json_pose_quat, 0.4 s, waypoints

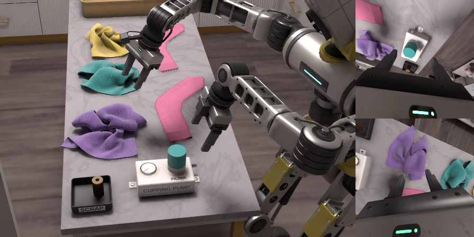R 494 -344 1015, 39 -10 -91, 23 -95 21, 54. L 419 -43 1008, 26 -19 -95, 20 97 -14, 88. Base. Camera 948 860 1902, -35 -69 -63, -90 43 2
{"right": {"position": [0.494, -0.344, 1.015], "rotation": [0.080, 0.969, 0.133, 0.191], "gripper": 0.054}, "left": {"position": [0.419, -0.043, 1.008], "rotation": [0.142, 0.089, 0.982, -0.084], "gripper": 0.088}, "base": [0.000, 0.000, 0.000]}

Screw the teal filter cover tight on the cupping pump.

{"left": {"position": [0.403, -0.032, 1.017], "rotation": [0.178, 0.089, 0.974, -0.109]}}
